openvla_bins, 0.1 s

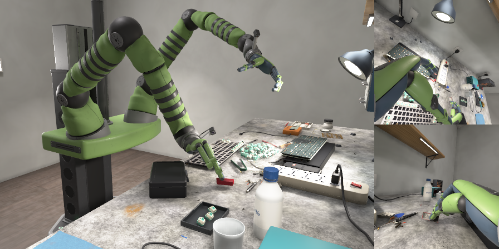R 92 144 792, 47 75 -47, -17 -45 -88, 0, tips 17 32 147, 16 47 143, 6 34 74. L 250 -165 1019, -43 58 -69, -87 -48 14, 118, tips 15 27 141, 23 -110 144, 6 -110 144. Camera 345, 1 -97 -22

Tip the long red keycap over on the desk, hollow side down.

127 129 128 128 128 128 0 128 128 128 128 128 128 128 128 128 128 128 128 128 128 128 255 128 128 128 128 128 128 128 128 128
